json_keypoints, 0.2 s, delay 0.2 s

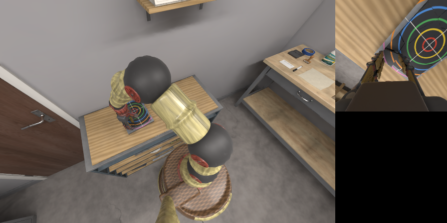R 489 235 66, 0 0 -100, 77 -64 0, 47. Base. Camera 38 165 870, 46 -23 -86, -44 -90 0
{"arm": {"points": [488.3, 234.9, 185.6, 462.6, 256.3, 65.5, 514.5, 213.5, 65.7]}, "base": [0.0, 0.0, 0.000]}

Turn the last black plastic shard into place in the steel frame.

{"arm": {"points": [491.1, 234.4, 176.8, 467.7, 253.9, 56.8, 515.1, 214.7, 56.9]}, "base": [0.0, -0.1, 0.000]}
